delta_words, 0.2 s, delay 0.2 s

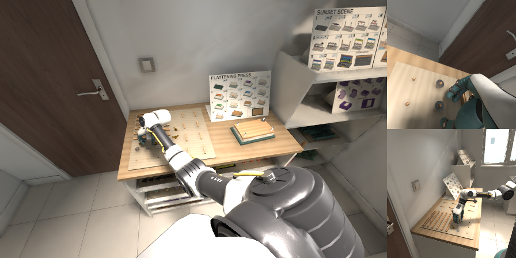R -252 650 512, 0 100 0, -97 0 26, 37, tips 15 21 124, 23 73 126, 6 73 125, -10 40 66, -21 39 59. Base. Head -40 46. Camera 707, 0 73 69, 100 0 0

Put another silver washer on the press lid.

R left 5 up 1 near 3 tipaway 0 open 1t500500500r500500500l499500500 B500500500
